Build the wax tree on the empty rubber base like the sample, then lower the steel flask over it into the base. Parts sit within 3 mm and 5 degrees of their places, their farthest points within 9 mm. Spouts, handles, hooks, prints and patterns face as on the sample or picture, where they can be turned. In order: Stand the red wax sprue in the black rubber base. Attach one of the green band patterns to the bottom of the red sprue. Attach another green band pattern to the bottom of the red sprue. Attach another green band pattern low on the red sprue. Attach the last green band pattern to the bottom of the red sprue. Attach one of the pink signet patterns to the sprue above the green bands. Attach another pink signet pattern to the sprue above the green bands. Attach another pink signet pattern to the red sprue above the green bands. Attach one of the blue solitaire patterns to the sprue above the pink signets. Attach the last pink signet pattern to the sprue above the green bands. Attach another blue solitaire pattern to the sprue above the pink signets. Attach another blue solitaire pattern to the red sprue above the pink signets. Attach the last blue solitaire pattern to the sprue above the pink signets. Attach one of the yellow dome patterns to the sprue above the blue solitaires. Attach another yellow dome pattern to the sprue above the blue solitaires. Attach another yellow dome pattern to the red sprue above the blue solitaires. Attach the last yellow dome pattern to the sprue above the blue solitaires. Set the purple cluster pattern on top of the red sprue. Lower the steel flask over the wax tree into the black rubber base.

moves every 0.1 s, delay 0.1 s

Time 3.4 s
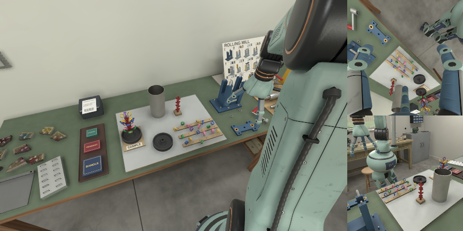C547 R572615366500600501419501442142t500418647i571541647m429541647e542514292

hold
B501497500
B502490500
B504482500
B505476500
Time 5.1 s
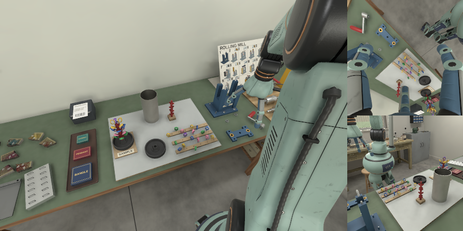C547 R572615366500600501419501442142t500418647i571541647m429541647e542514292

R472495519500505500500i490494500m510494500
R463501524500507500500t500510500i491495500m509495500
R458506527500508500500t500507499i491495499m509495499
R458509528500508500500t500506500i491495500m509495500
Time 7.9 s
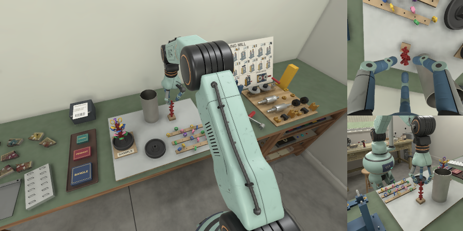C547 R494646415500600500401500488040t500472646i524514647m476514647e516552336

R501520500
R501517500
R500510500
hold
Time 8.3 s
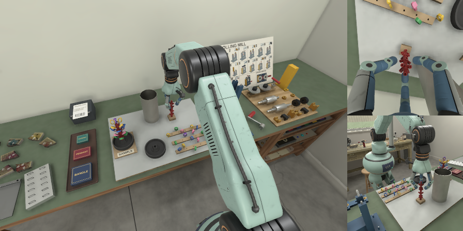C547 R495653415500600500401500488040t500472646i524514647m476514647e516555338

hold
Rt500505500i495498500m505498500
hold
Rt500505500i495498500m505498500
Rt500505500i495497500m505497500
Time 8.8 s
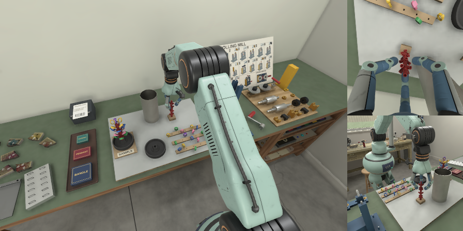C547 R494654415500600500401500488036t500474646i523513647m477513647e516555338

Rt500505500i496497500m505497500
Rt500505500i495497500m505497500
Rt500505500i495497500m505497500
Rt500505500i495497500m505497500
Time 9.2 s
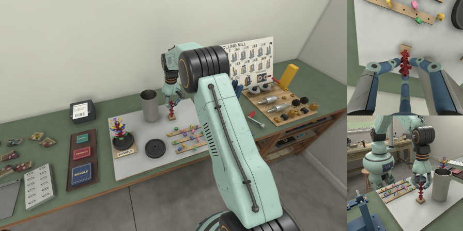C547 R494654415500600500401500488022t500481646i516510647m484510647e516555338

Rt500505500i495497500m505497500
Rt500505500i495497500m505497500
Rt500505500i495497499m505497499
Rt500503500i497498499m505497499
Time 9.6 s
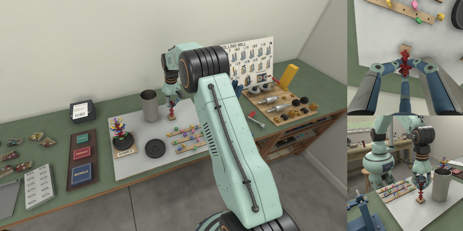C547 R494654415500600500401500488010t500487647i511507647m489507647e516555338

Rt500505497i492495495m508495495
Rt500511493i485491490m515491490
Rt500516490i479488485m520488485
R500496500
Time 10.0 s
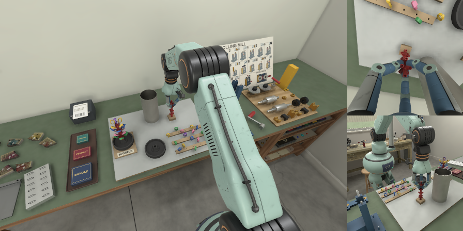C547 R494654415500600501401500488006t500488646i510505646m491505646e516555338

R500491500i480489487m519489487
R500488500t500514492
R500487500
R500486500
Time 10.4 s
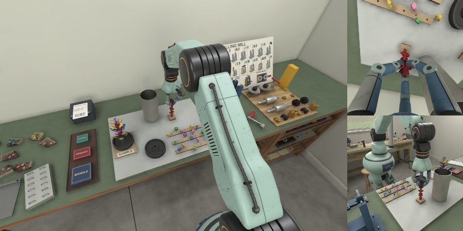C547 R494650415500600501401500488005t500489646i509505646m492505646e516554337

R500485500
R500490500
hold
hold
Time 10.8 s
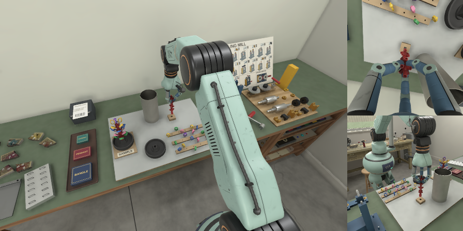C547 R494645415500600501401500488005t500489646i509505646m492505646e516552336

R498492494
R495485486
R490483473500501501500
R486486461
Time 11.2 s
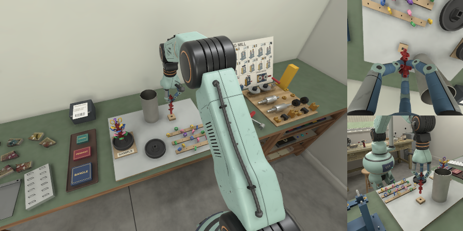C547 R493641410500600501401500488005t500489646i509505646m492505646e516548333

R483489455
R482493453500501500500
R482498452i481488487m519490487
R482500451499501500500
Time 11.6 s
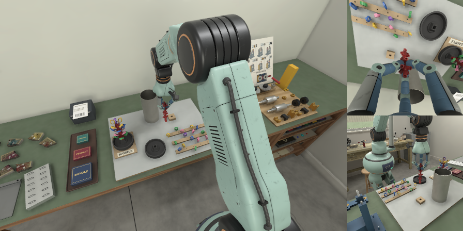C547 R487637394499600501401499490005t500489646i509505646m492505646e515535320

R483503452499501501500
R483507454
R484510459499501500500
R487512467499501500500
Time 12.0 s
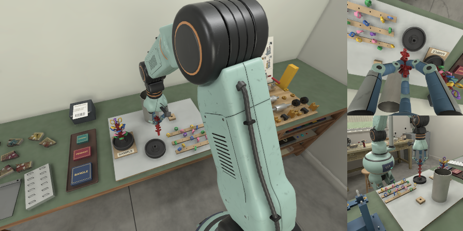C547 R478640370498600501400498491005t500489646i509505646m492505646e513526308

R492514478
R496514488
R498509495
hold
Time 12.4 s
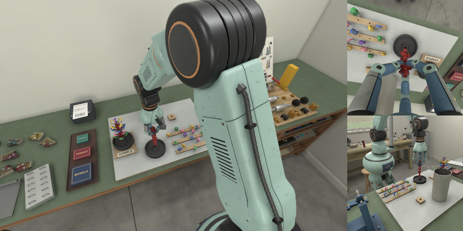C547 R475645361498600501400498492005t500489646i509505646m492505646e511525305

hold
hold
R500502500501501501500
R499505500501502501500
R499506500
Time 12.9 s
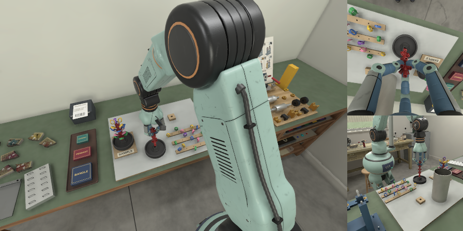C547 R474646361498600501400498492005t500489646i509505646m492505646e511525305

R499507500
R500507500
R500507500
R500509500
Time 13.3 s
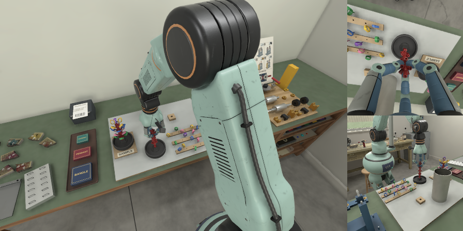C547 R474648361497600502400497493005t500489646i509505646m492505646e510526307

R500511500
R500513500
R501514500
R500515500
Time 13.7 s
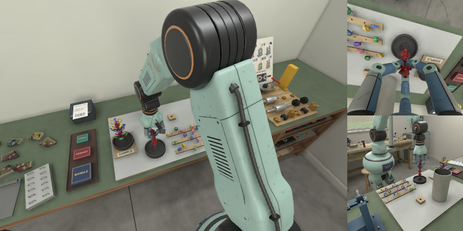C547 R474650362497600502400497493005t500489645i509505646m492505645e509527308

R500515499
R500513499
R501511499
R500505499
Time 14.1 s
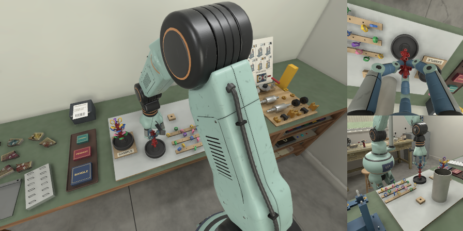C547 R474652362497600502400497493004t500489645i509505646m492505645e508528309

R500500500
R500499500
hold
hold
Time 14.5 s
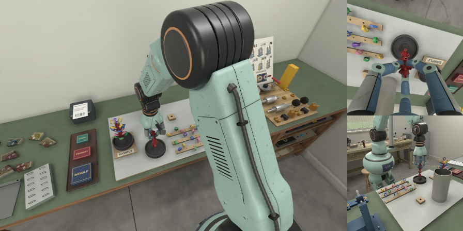C547 R474651361497600502400497493005t500489645i509505646m492505646e509528308

Rt500507496i490494494m510494494
Rt500500499i499500500m501500500
Rt500498500i502501500m498501500
Rt500496500i503502500m496502500
Rt500490501i510506500m489506500
Rt500484501i516510500m484509500
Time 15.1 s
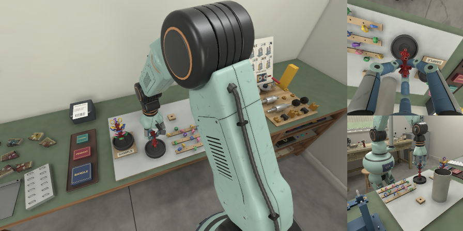C547 R474651361497600502400497493011t500485646i512506646m489506646e509528308

Rt500489501i512507500m488507501
Ri506504500
hold
hold
R500495500
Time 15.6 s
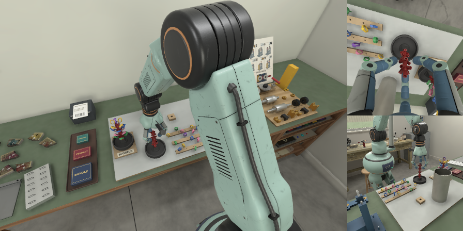C547 R474651361497600502400497493039t500472647i524514646m477514647e509528308

R500485500
R500478500
R501475500
R506477501501498501500t500505500i492495500m504497500
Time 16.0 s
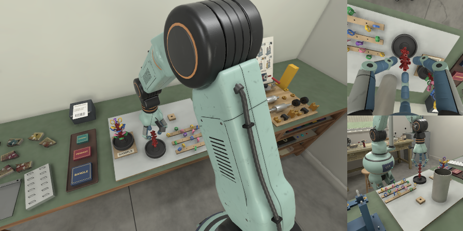C547 R474647361497600502400497493039t500472647i524514646m476514647e511525305

R516483503502493502500
R527497505504489503500t500505500i496498500m505497500
R535517506506487504500t500505500i496498500m505497500
R536532506506486504500t500502499i498499499m502499499
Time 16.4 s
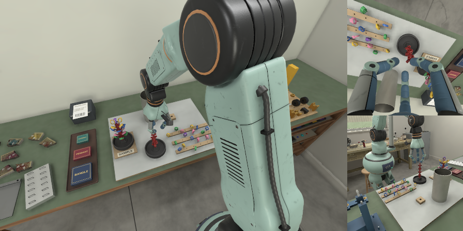C547 R481639363494600505401495484028t500477647i518510646m480511647e516521301

R533540506505487504500t500507497i491495496m508495496
R527541506505489503500t500503499i497498499m504498499
R520539504504492502500t500508498i491495496m510494496
R514532502503494501500t500511495i487493492m514492492
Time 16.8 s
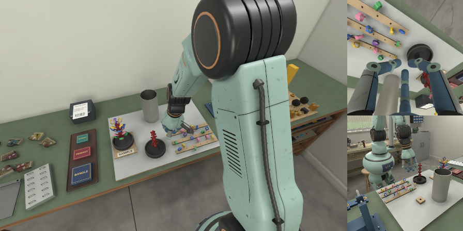C547 R493653365487599510406491467018t500482645i513508645m485508645e520524308

R508524501t500499501i500500501m500500501
R504516500501499500500t500494503i508505504m493505504
R501507500501499500500
Ri506504503
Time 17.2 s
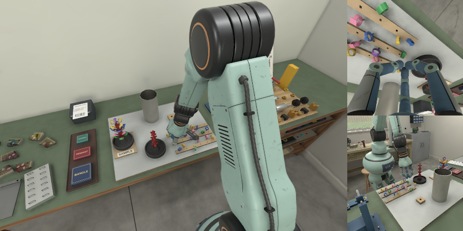C547 R499666366485598513409491460009t500485645i510505644m490505644e519529316

R500499500
hold
hold
R500508499
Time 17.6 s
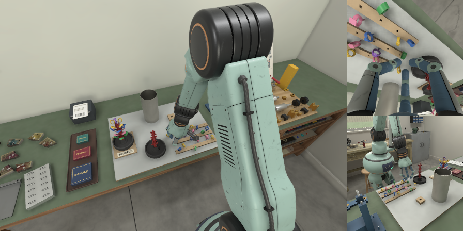C547 R499667367485598513409491459020t500482647i516509647m485509646e519530316

R500515499500499499500
R500516500
R500514501
R500511501
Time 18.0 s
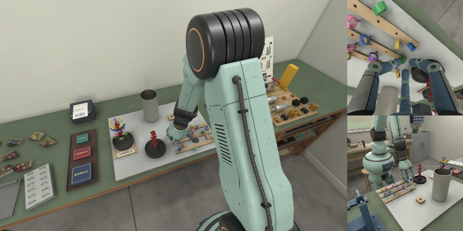C547 R499671366486598513409492458020t500482647i516509647m485509646e518533319

R500509501t500505500i496497500m503497500
R499506501
R499504500t500505500i496497500m504497500
Rt500505500i495497500m504498500
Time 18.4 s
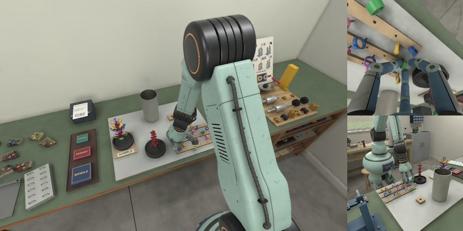C547 R499675367486598513409492458017t500484647i514508647m486508646e517535322

Rt500501500i495498500m504498500
Ri495497500m500501500
R500500500t500503498i497498498m503498498
R500497500t500507497i495497496m506496496
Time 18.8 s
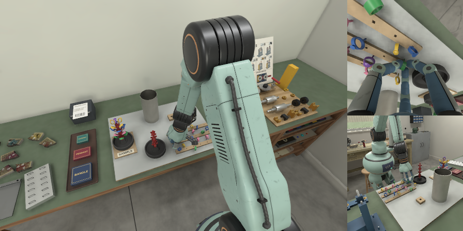C547 R499676367486598513409492458008t500487647i509506647m489506647e517536322

R500492500t500508497i494496496m508495496
R500488500t500507497i493496496m507495496
R501486500t500506497i493495496m507495496
R501485500t500507497i493495495m508494495
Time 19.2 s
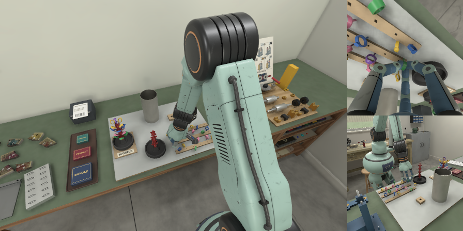C547 R499673367486598513409492458001t500491645i506505645m492505645e518534320

R500487499
R500492500
Rt500504498i497496497m504496497
hold
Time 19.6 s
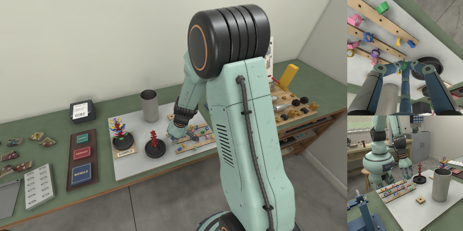C547 R499668367486598513409492458000t500491645i505505645m493505645e519530317

hold
R499492498500500499500
R498483495499500498500
R497478490498500496500
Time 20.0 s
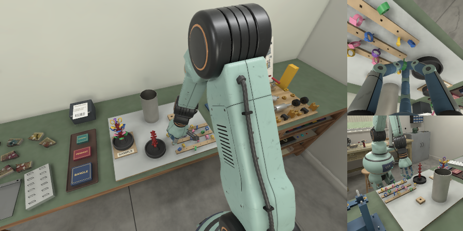C547 R499667367486598513409492458001t500491645i506505645m493506645e519529315

R495479487498500493500
R492480484497500491500
R490482481497500489500t500505497i494495496m506495496
R487484479497500487500t500505498i495496497m505496497
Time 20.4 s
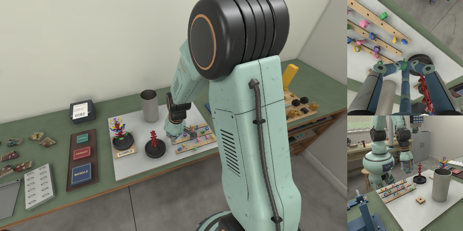C547 R497657361495599510409500458001t500491645i506505645m493506645e518524307

R483486478497500484500m506495497
R478490478499500482500t500506497i494495496m507494496
R473495481502500481500i493494495m508494495
R468503487507499480500t500507497
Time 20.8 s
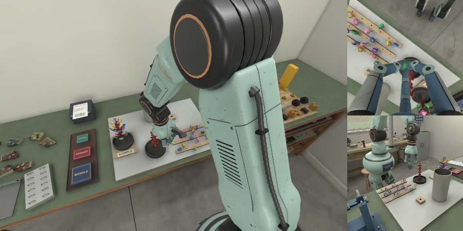C547 R490651351518598507411519458001t500491645i506505645m493505645e511522301

R463509494512499481500t500505497i495495496m506495496
R462516505517498485500t500504498i496496497m505496497
R464522514520496488500m504496497
R471524518519496492500t500505498i495496497m505496497
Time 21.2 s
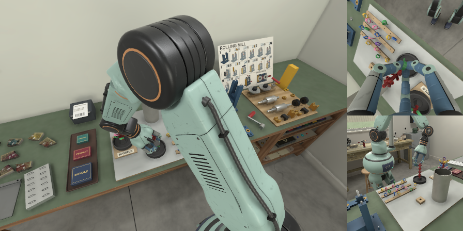C547 R475654349543587524421549463001t500491645i506504645m493505645e493532301

R479522518516497495500t500506497i494495496m506495496
R489517515510497497500t500507497i493495495m508494495
R496513511506498499500
R500507506t500505498i495495497m506495497
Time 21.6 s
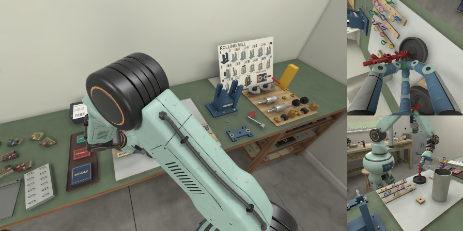C547 R466662356550575543428564472001t500491645i505505645m493506645e479545303

R501503502t500504498i496496498m504496497
hold
hold
R501501499502498502500
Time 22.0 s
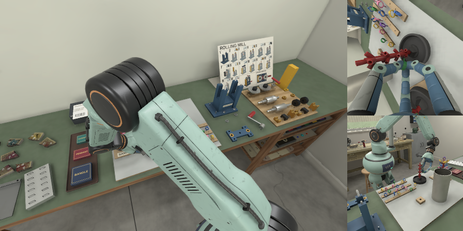C547 R466664358549573547429565473001t500491645i506505645m493506645e478547304

R502503497503496503500
R503504498
R503505500500499501500
R502505501
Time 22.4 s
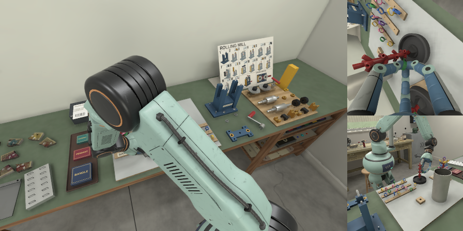C547 R466665358546573550428564472001t500491645i505505645m493506645e479546304

R502504501
R502506501t500505498i495496497m506495497
R503507501t500506498i494495496m507495496
R503507501t500507497i493495495m508494495
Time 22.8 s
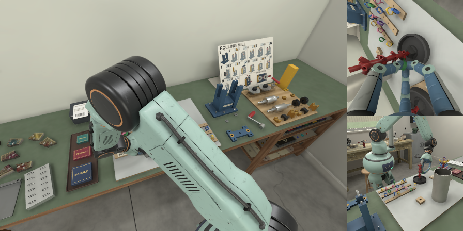C547 R467667358545574551428563472001t500491645i505504645m493506645e479546304

R503506501
R503503501i493495495
R502501501
R502501501
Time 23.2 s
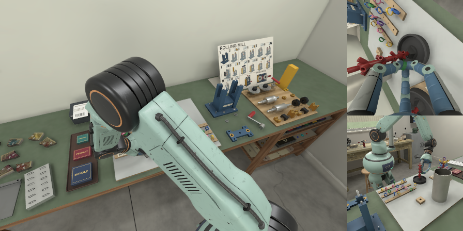C547 R467667358545573551428564472000t500491645i505504645m493505645e478547304

hold
hold
R502503501
R502505501500501501500
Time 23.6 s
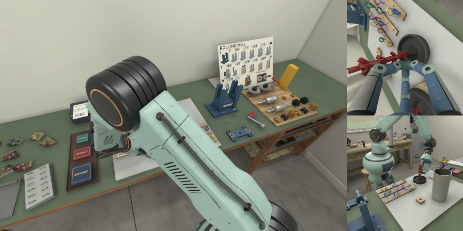C547 R467667358545574550428563472000t500491645i505504645m493505645e479546304

R502507501
R503509502499501501500
hold
hold
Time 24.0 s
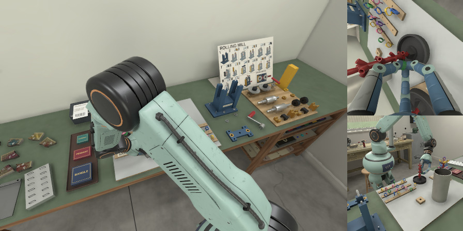C547 R467667358545574550427563473000t500490645i505504645m493505645e479547305

R502503501
R503500501
hold
R501500501
